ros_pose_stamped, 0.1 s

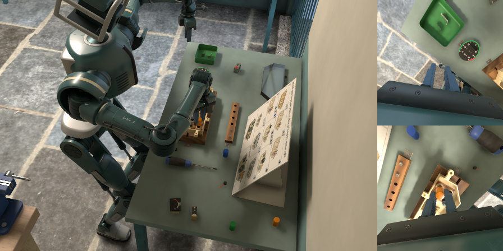R 419 -12 99, 0 0 -100, -72 -69 0, 20. L 269 450 150, 1 0 -100, 46 -89 1, 22. Base. Camera 579 -1102 1256, -12 66 -74, 98 21 3
right_pose: {position: {x: 0.4187, y: -0.0125, z: 0.0986}, orientation: {x: -0.921, y: 0.391, z: 0.002, w: 0.000}}
right_gripper: {position: 0.0202}
left_pose: {position: {x: 0.2695, y: 0.4496, z: 0.1502}, orientation: {x: 0.972, y: 0.236, z: 0.005, w: 0.002}}
left_gripper: {position: 0.0224}
base: {forward: 0.0000, left: 0.0000, turn_left: 0.000}

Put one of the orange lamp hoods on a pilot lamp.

right_pose: {position: {x: 0.4187, y: -0.0125, z: 0.0936}, orientation: {x: -0.920, y: 0.391, z: 0.002, w: 0.001}}
right_gripper: {position: 0.0157}
left_pose: {position: {x: 0.2698, y: 0.4497, z: 0.1500}, orientation: {x: 0.972, y: 0.236, z: 0.005, w: 0.002}}
